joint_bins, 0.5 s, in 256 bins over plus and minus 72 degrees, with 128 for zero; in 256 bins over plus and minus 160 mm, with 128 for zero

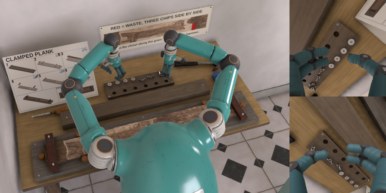R joints 116 70 -61 99 101 -105 -83, 523 -205 120, 0 -2 -100, -78 62 -1, 33, tips 0 -27 130, 12 24 130, -12 24 130. L joints 125 43 -70 71 -84 101 88, 597 69 106, -1 1 -100, 85 53 0, 34, tips 0 27 130, 12 -24 131, -12 -24 131. Torso joints 332. Base. Camera -594 282 1376, 61 -19 -77, -30 -95 0

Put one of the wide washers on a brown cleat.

135 115 120 113 126 131 113 69 128 128 128 128 128 128 128 128 128 122 112 123 103 121 118 112 69 128 128 128 128 128 128 128 128 128 130 128 128 128
